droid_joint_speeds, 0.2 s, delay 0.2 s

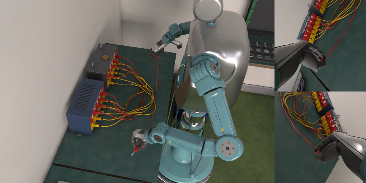R joints -32 49 0 137 25 -52 0, 295 -298 884, 11 -18 -98, 84 54 -1, 10, tips 16 33 124, 24 57 126, 6 58 125. L joints -48 51 20 128 45 -39 -16, 280 381 878, 11 18 -98, -84 54 1, 9, tips 16 -35 124, 24 -58 125, 7 -59 126. Torso joints 384. Base. Camera 181 1093 2048, 11 -67 -73, -98 -19 3

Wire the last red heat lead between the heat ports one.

[1.15, -0.07, -0.76, -0.22, 0.57, -0.31, -0.56, 1.00, 0.000, 0.010, -0.005, 0.000, 0.000, 0.000, 0.001, -0.006, 0.001, 1.08, 0.67, -0.95, -0.20, 0.71, 0.06, -0.44, 1.00, 0.000, 0.000, 0.000, 0.000, 0.000, 0.000, 0.000, 0.000, 0.000, 0.001, 0.000, 0.000, 0.00]
